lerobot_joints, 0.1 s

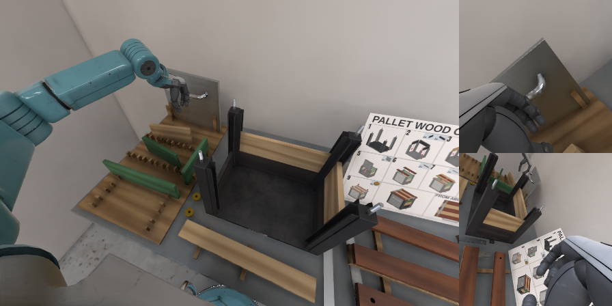R joints 88 95 -54 90 120 -89 -48, 399 -500 339, 0 0 -100, 64 76 0, 19, tips 17 23 106, 17 71 107, 6 44 74. L joints 83 60 -67 89 60 -67 36, 622 382 202, 0 0 -100, -100 -10 0, 25, tips 15 -27 125, 24 -67 126, 6 -67 125. Torso joints 236. Base. Head 20 49. Camera 171 27 559, 62 23 -75, 35 -94 0
{"right_j1.pos": 87.9, "right_j2.pos": 94.7, "right_j3.pos": -53.6, "right_j4.pos": 90.1, "right_j5.pos": 120.4, "right_j6.pos": -89.4, "right_j7.pos": -47.8, "right_grip.pos": 20, "right_thumb_x.pos": 16.5, "right_thumb_y.pos": 22.8, "right_thumb_z.pos": 106.3, "right_index_x.pos": 16.8, "right_index_y.pos": 70.7, "right_index_z.pos": 107.5, "right_middle_x.pos": 6.1, "right_middle_y.pos": 43.6, "right_middle_z.pos": 73.9, "left_j1.pos": 83.4, "left_j2.pos": 59.9, "left_j3.pos": -66.8, "left_j4.pos": 89.5, "left_j5.pos": 60.4, "left_j6.pos": -66.7, "left_j7.pos": 35.8, "left_grip.pos": 26, "left_thumb_x.pos": 14.7, "left_thumb_y.pos": -27.3, "left_thumb_z.pos": 124.6, "left_index_x.pos": 24.1, "left_index_y.pos": -67.0, "left_index_z.pos": 125.8, "left_middle_x.pos": 6.3, "left_middle_y.pos": -67.0, "left_middle_z.pos": 125.2, "t1.pos": 235.9, "forward.pos": 0.0, "left.pos": 0.0, "turn_left.pos": 0.0, "pan.pos": 20.2, "tilt.pos": 48.7}

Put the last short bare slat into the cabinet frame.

{"right_j1.pos": 87.9, "right_j2.pos": 94.7, "right_j3.pos": -53.6, "right_j4.pos": 90.2, "right_j5.pos": 120.4, "right_j6.pos": -89.4, "right_j7.pos": -47.8, "right_grip.pos": 21, "right_thumb_x.pos": 16.5, "right_thumb_y.pos": 22.8, "right_thumb_z.pos": 106.2, "right_index_x.pos": 16.8, "right_index_y.pos": 70.9, "right_index_z.pos": 107.9, "right_middle_x.pos": 6.1, "right_middle_y.pos": 43.6, "right_middle_z.pos": 74.1, "left_j1.pos": 84.6, "left_j2.pos": 60.8, "left_j3.pos": -65.8, "left_j4.pos": 88.6, "left_j5.pos": 62.1, "left_j6.pos": -67.8, "left_j7.pos": 33.6, "left_grip.pos": 26, "left_thumb_x.pos": 14.6, "left_thumb_y.pos": -27.4, "left_thumb_z.pos": 124.6, "left_index_x.pos": 24.1, "left_index_y.pos": -66.1, "left_index_z.pos": 125.8, "left_middle_x.pos": 6.3, "left_middle_y.pos": -67.1, "left_middle_z.pos": 125.2, "t1.pos": 235.9, "forward.pos": 0.0, "left.pos": 0.1, "turn_left.pos": 0.0, "pan.pos": 20.1, "tilt.pos": 48.7}
